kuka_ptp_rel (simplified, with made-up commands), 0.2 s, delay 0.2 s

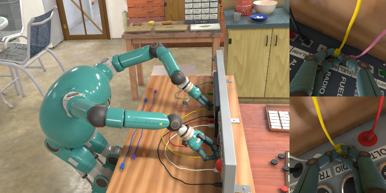R joints 134 77 -111 73 96 -34 -42, 777 -365 881, 72 7 -69, 20 93 30, 0, tips 0 -8 144, 12 13 147, -12 -3 142. L joints 139 43 -102 82 65 -61 15, 730 38 880, 72 2 -70, -30 91 -28, 0, tips 0 8 144, 12 -14 146, -12 3 142. Torso joints 299. Base. Camera 800 -1381 1717, -25 84 -47, 97 25 -8

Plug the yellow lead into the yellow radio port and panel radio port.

R: PTP_REL {A1 1.88, A2 2.52, A3 -0.66, A4 4.09, A5 -2.74, A6 -0.57, A7 2.85}
R: SET_thumb({thumb_x 0.0, thumb_y -16.2, thumb_z 7.8})
R: SET_index({index_x 0.0, index_y 16.4, index_z 6.3})
R: SET_middle({middle_x 0.0, middle_y 5.2, middle_z 2.7})
L: PTP_REL {A1 1.15, A2 1.16, A3 0.28, A4 3.61, A5 -0.52, A6 -1.72, A7 2.04}
L: SET_thumb({thumb_x 0.0, thumb_y 15.7, thumb_z 8.5})
L: SET_index({index_x 0.0, index_y -15.7, index_z 6.0})
L: SET_middle({middle_x 0.0, middle_y -5.9, middle_z 3.1})
SET_base({forward 0.7, left 0.0, turn_left 0.04})
